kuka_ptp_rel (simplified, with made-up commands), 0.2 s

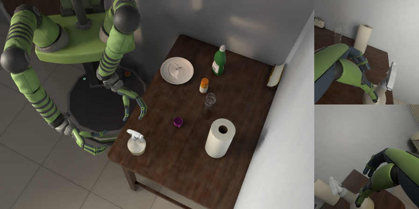R joints -14 68 -16 107 -44 -70 79, 637 67 164, 3 96 -27, 100 -2 6, 61, tips 15 3 146, 23 79 144, 6 78 144. L joints -11 50 4 138 60 -83 50, 556 210 193, 76 -1 -65, -8 -99 -7, 60, tips 15 -3 146, 24 -78 144, 6 -78 144. Torso joints 552. Camera 1227 278 1487, -49 4 -87, 13 99 -3

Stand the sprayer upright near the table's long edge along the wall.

R: PTP_REL {A1 0.00, A2 -0.01, A3 0.00, A4 0.05, A5 0.02, A6 -0.03, A7 -0.04}
R: GRIP(60.9)
L: PTP_REL {A1 -0.30, A2 5.36, A3 -1.50, A4 -2.92, A5 -1.31, A6 -3.49, A7 3.96}
L: GRIP(59.6)
